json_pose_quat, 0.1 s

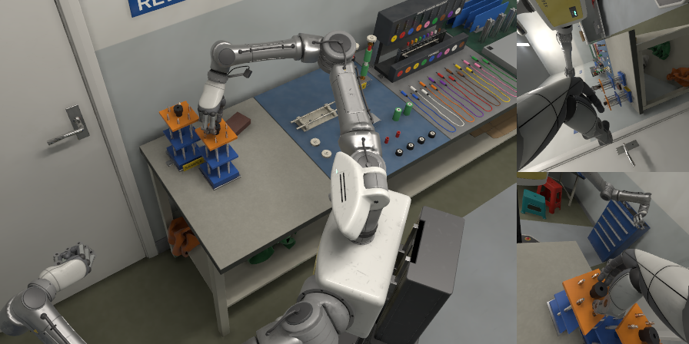R 594 -326 251, 1 -1 -100, 2 100 -1, 39, tips 14 23 134, 26 78 135, 7 78 135, -11 44 71. L 733 238 260, 62 -71 -34, 75 66 0, 8, tips 17 -33 122, 18 -69 124, 7 -46 80, -11 -43 71. Base. Camera 58 633 1362, 23 -58 -78, -92 -38 1
{"right": {"position": [0.594, -0.326, 0.251], "rotation": [0.006, 0.011, 1.000, -0.004], "gripper": 0.039, "thumb": [0.014, 0.023, 0.134], "index": [0.026, 0.078, 0.135], "middle": [0.007, 0.078, 0.135], "ring": [-0.011, 0.044, 0.071]}, "left": {"position": [0.733, 0.238, 0.260], "rotation": [0.521, 0.337, 0.747, -0.238], "gripper": 0.008, "thumb": [0.017, -0.033, 0.122], "index": [0.018, -0.069, 0.124], "middle": [0.007, -0.046, 0.080], "ring": [-0.011, -0.043, 0.071]}, "base": [0.000, 0.000, 0.000]}

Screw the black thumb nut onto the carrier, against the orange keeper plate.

{"right": {"position": [0.594, -0.324, 0.251], "rotation": [-0.001, -0.068, 0.998, -0.001], "ring": [-0.011, 0.044, 0.072]}, "left": {"position": [0.733, 0.239, 0.260], "thumb": [0.017, -0.032, 0.122], "index": [0.018, -0.068, 0.124], "middle": [0.006, -0.047, 0.080]}}
